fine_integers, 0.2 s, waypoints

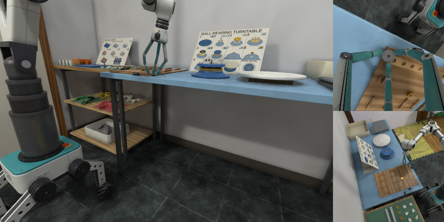R 402 -423 803, 0 25 -97, 5 97 25, 33, tips 0 -23 200, 19 11 200, -20 11 200. Base. Camera -275 -919 879, 81 49 -33, 52 -85 2
40222,-42318,80305,-839,-31075,-4019,3263,0,-2313,19966,1940,1109,19960,-1969,1123,19963,0,0,0

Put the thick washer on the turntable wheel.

40223,-42321,80311,-841,-31076,-4020,2113,0,-1715,19967,1353,759,19963,-1380,772,19965,8,-21,2
